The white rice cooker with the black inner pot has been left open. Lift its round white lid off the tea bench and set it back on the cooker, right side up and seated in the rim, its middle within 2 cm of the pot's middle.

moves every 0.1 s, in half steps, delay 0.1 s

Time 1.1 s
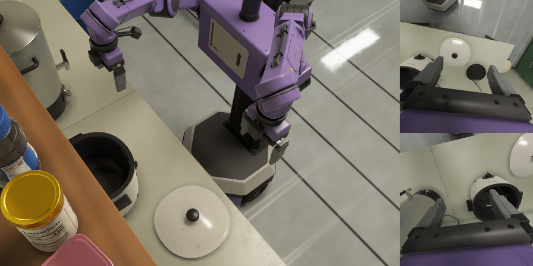C558 R452739441500600500561500421094e486724506 L552722377500600500561500421094e575692454

hold
L496512500499502503500
L490532497498504505500e488500515
L483564496495508510500e480502527
L474596493492512514500e476504532
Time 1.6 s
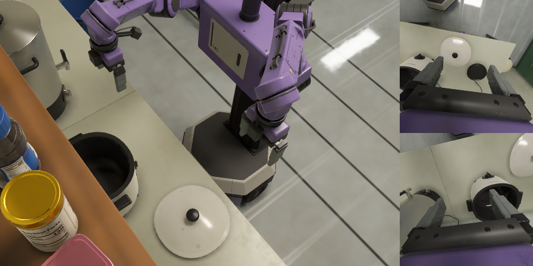C558 R453739441500600500561500421094e486724506 L550726377498600499560501420094e574692455

Re500502500 L465618492492516518500e476504532
L462630491490518519500
L460632489491518521500
L460632489489518521500
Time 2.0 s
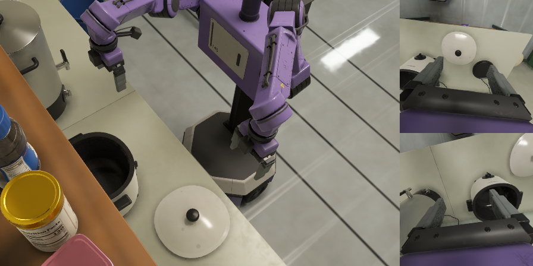C558 R452739441500600500561500421094e486724506 L545746375488599495552502415094e570693459

L456632491489518521500e488504496
L453632490489518521500e486506486
L452632490489518521500e486508473
Re500498500 L449630489489518521500
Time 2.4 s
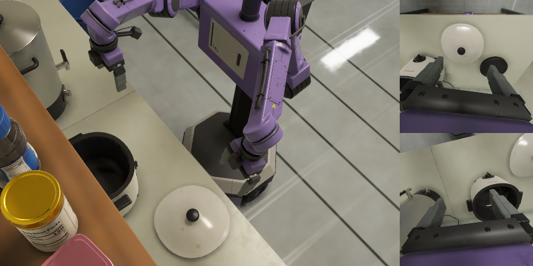C558 R452739441500600500561500421094e486725506 L537766373476597492543503410094e568694457

L446628488489518521500
L445628489489518521500
L442626487489518521500
L440626488491518521500
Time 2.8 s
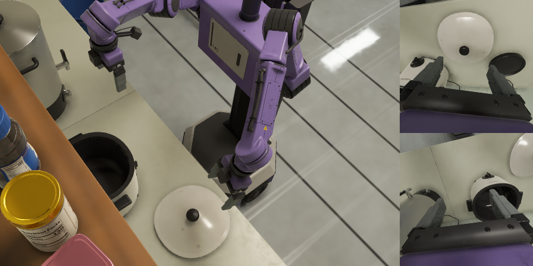C558 R452739441500600500561500421094e486724506 L529787371464593490533502406094e568695448

L440616488491516521500e508528407
L445602489492514518500
L454580491493510515500
L463558492493508511500
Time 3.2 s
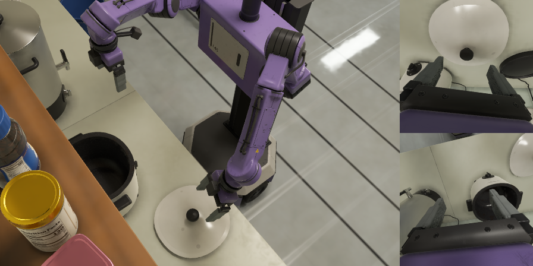C558 R452739441500600500561500421094e486725506 L520804369455589489525501403094e569700434

L475536496
L486520497498502505500
hold
L498502501
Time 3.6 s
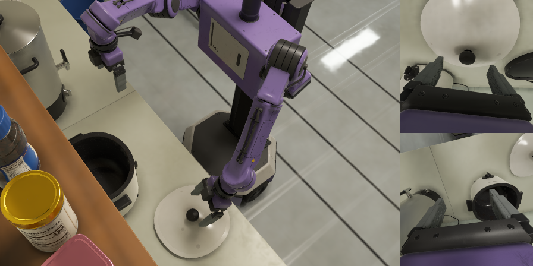C558 R452739441500600500561500421094e486725506 L517809369452587488523500403094e570702429

hold
hold
hold
L497502499500500500485
L488522496
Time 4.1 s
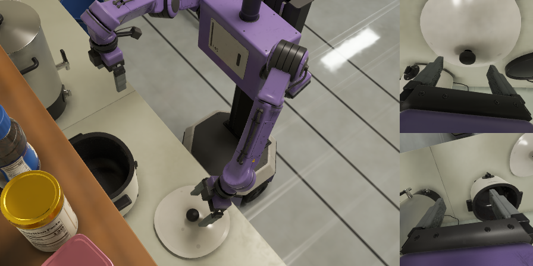C558 R452739441500600500561500421094e486725506 L517809369452587488523500403090e570702429

L478542491500500500474
L472552489
L475546490
hold
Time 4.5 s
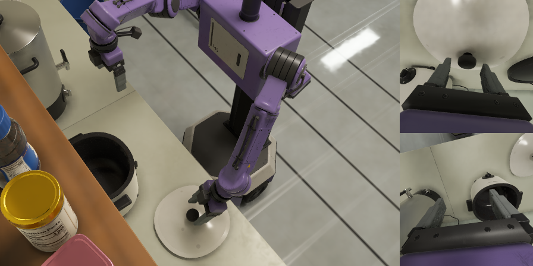C558 R452739441500600500561500421094e486725506 L514815367452587489523500403064e568706424

L493512498
hold
L498500501500500500460
L500500500500500500460
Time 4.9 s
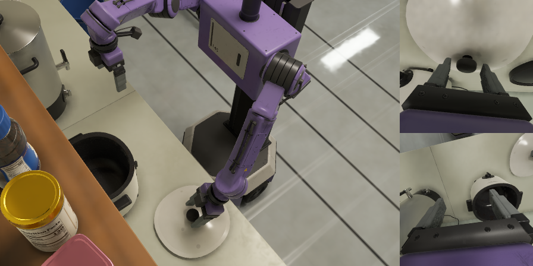C558 R452739441500600500561500421094e486725506 L513817367452587488523500403047e568707422

L500500500500500500460
L500500500500500500490
L500500500500500500490
L500500500500500500490
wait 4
L500480500
L500456500e495480532
L498418501e495466555
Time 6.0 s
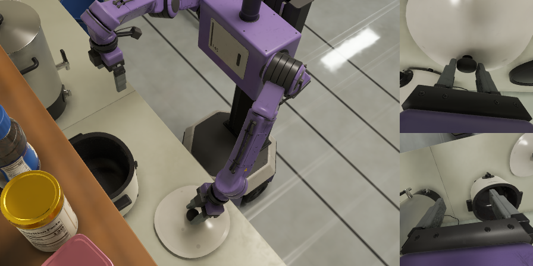C558 R452739441500600500561500421094e486725506 L513816367452587489523500403043e567706424

L499388503e499458571
L499366503e505456577
L498358501e508460578
L496358500e510466573
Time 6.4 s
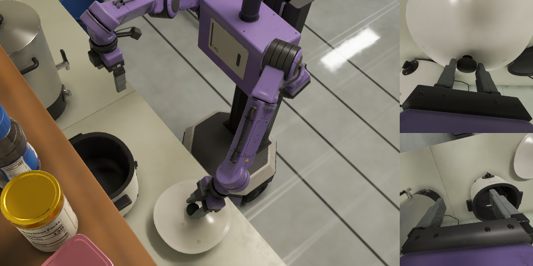C558 R452739441500600500561500421094e486725506 L513800367452587489523500403043e567700435

Re501498502 L492358501e510472567
L485360506e509476559
L477360506e506482551
L460370513e497490544
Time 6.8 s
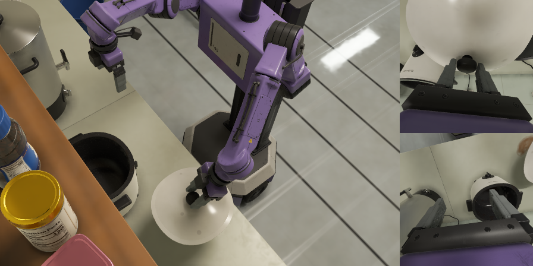C558 R452739441500600500561500421094e487724506 L511779368452587489523501403043e568696445

Re500502500 L439382519
L412406526
L393430533
L380454538
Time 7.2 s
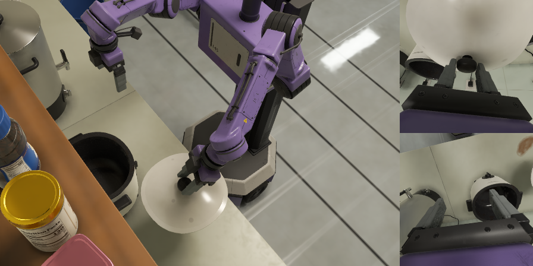C558 R453739441500600500561500421094e487724506 L502761370452587489523500403043e565696450

L376472540
L390484537
L409492530e455524504
L442494522
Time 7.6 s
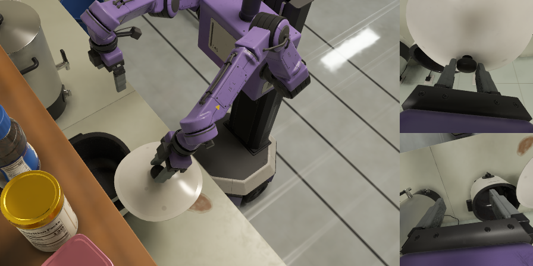C558 R452739441500600500561500421094e487725506 L483757376452587489523500403043e557699450

hold
hold
hold
hold
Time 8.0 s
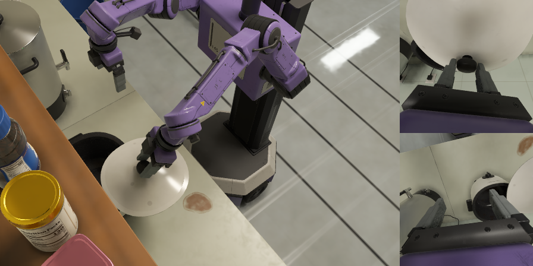C558 R452739441500600500561500421094e486725506 L477757378452587489523500403043e555701451

hold
L479498508
L454498515
L422498525
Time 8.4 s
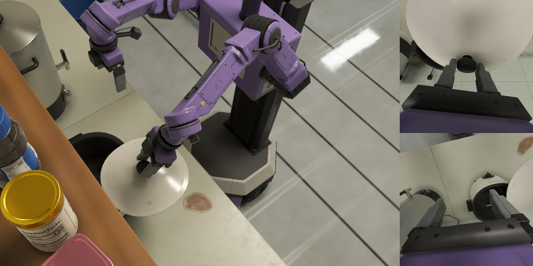C558 R452739441500600500561500421094e487725506 L476757378452587489523500403043e554701451

L399500531e457532482
L384504539e456540474
Re500494504 L381506540e452546469
L381510540
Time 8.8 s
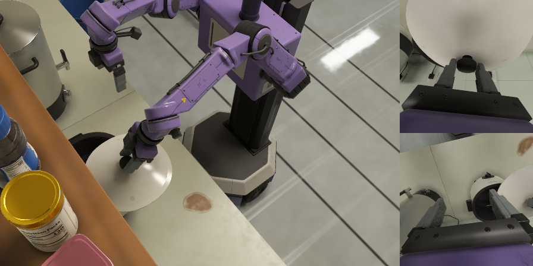C558 R452739441500600500561500421094e486725506 L461758383452587488523500403043e546707447

L384514537
L399522533
L417528529
L444532521
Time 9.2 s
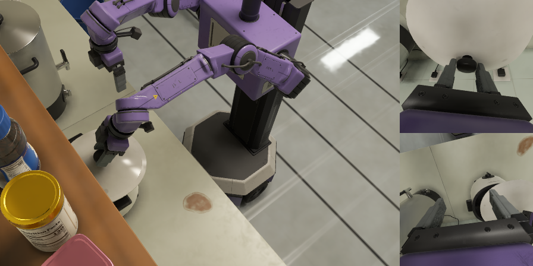C558 R452739441500600500561500421094e487724506 L443761389452587489523500403043e537718443

L466532513
L485528506
L494526502
L501524502
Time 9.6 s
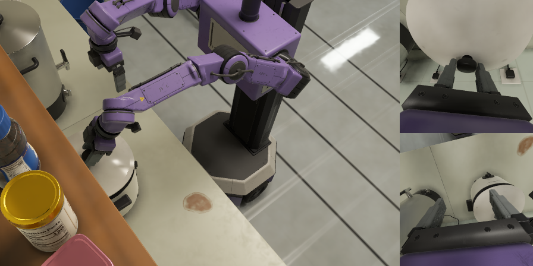C558 R452739441500600500561500421094e486724506 L437766391452587489523500403043e534722442

L501522502e503498497
L501518502
L503514501
L503508501
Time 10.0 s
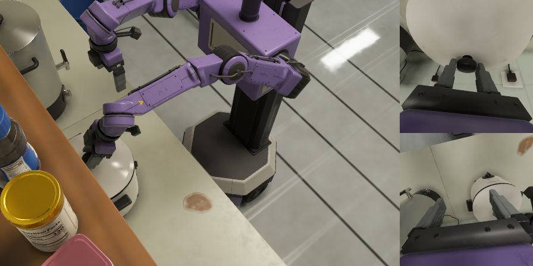C558 R452739441500600500561500421094e486724506 L437770391452587488523500403043e534722442

hold
L503500501
hold
hold
hold
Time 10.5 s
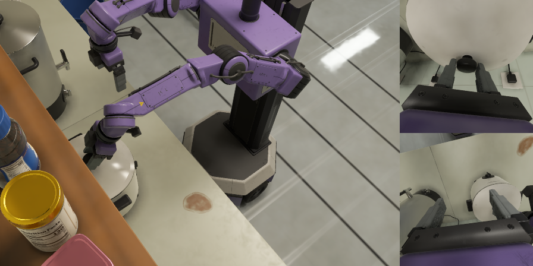C558 R452739441500600500561500421094e486725506 L437771391452587488523500403043e535722442

L500502500500500500523
hold
hold
hold
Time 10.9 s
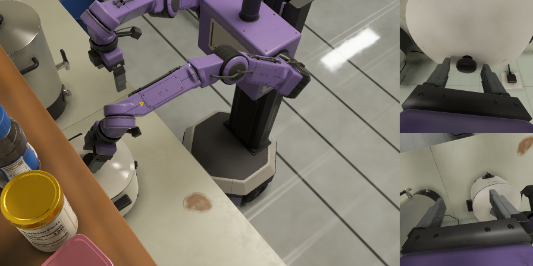C558 R452739441500600500561500421094e486725506 L437771391452587488523500403066e535722442

L507490502500500500528
L517472504
L538446509e536450510
L559420514
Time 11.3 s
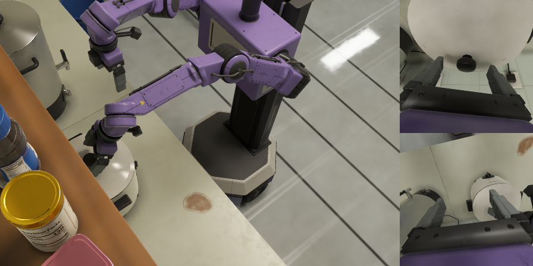C558 R452739441500600500561500421094e486725506 L439768391452587488523500403094e536719443

L580404519
L595400525
L596412524
L586430524
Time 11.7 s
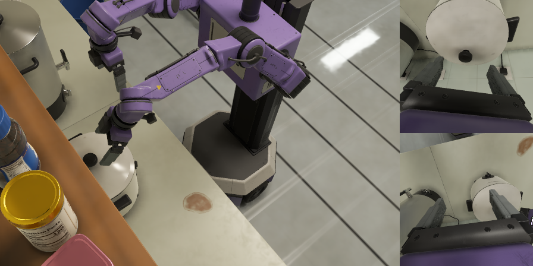C558 R453739441500600500561500421094e486725506 L452753394451586488523500403094e548706448

L564454517
hold
hold
L504498500
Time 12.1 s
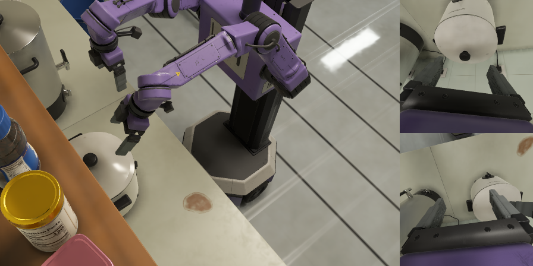C558 R453739441500600500561500421094e486725506 L460748396451586488523500403094e555701452

hold
hold
hold
hold
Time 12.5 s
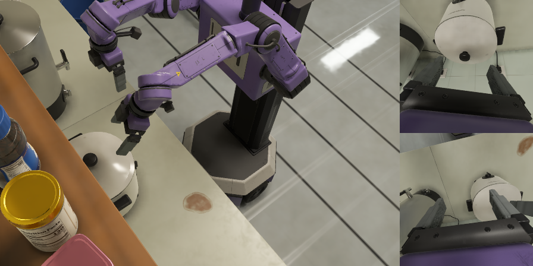C558 R452739441500600500561500421094e486725506 L460748396452587488523500403094e555701452

hold
hold
hold
hold
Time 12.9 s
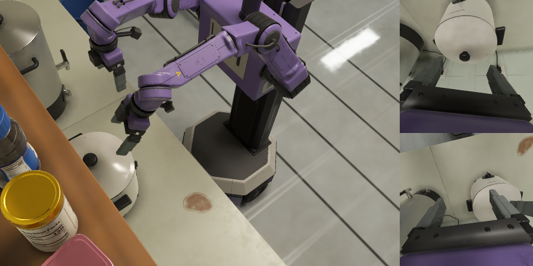C558 R452739441500600500561500421094e486725506 L460748396452587488523500403094e555701452

hold
hold
hold
hold
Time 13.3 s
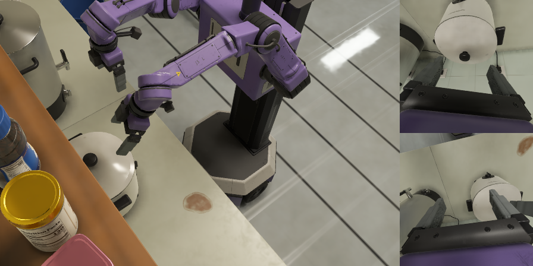C558 R452739441500600500561500421094e486725506 L460748396452587488523500403094e555701452

done
